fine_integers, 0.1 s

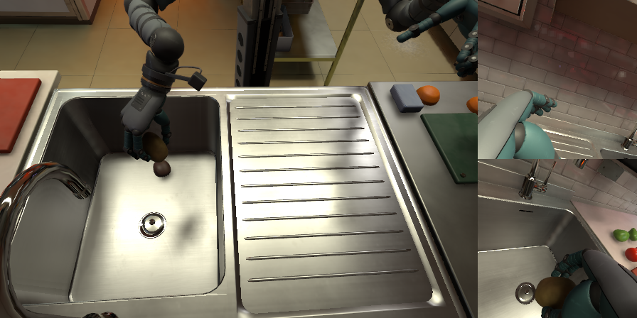R 362 -480 878, 13 3 -99, 43 -90 3, 44, tips 16 19 124, 24 77 125, 7 79 125, -10 43 56, -22 42 51. L 504 15 1121, 16 -88 -45, -96 -3 -29, 96, tips 15 12 123, 21 -106 124, 4 -106 125, -13 -107 122, -28 -104 102. Camera 760 -466 1410, -48 24 -85, 38 92 5
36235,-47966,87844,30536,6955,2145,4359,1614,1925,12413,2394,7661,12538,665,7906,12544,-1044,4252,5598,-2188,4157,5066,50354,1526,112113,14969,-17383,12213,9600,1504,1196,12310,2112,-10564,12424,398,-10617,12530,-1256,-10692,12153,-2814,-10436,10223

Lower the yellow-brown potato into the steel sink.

37029,-50491,84740,30773,4662,1348,2878,1799,3932,11925,2259,6577,12421,643,6933,12335,-1066,4274,5572,-2147,4156,5060,50360,1524,112110,14952,-17383,12222,9600,1503,1195,12310,2112,-10563,12425,397,-10616,12531,-1257,-10692,12153,-2815,-10435,10223
